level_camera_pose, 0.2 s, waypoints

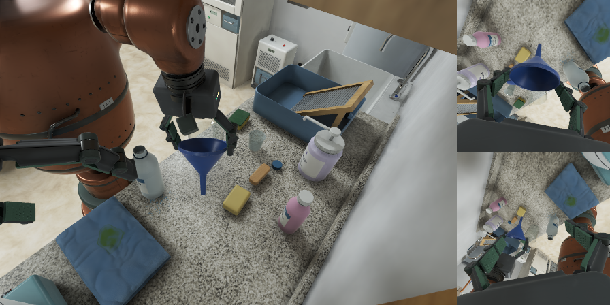R -169 268 146, 29 89 36, -89 38 -23, 138. L -29 380 334, 13 98 12, -98 11 17, 109. Camera 1585, 6 77 64, 100 -7 0
R458567286529589536411538477138 L493595333513598512402511517109

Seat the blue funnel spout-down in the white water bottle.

L475588341523592531409509541100
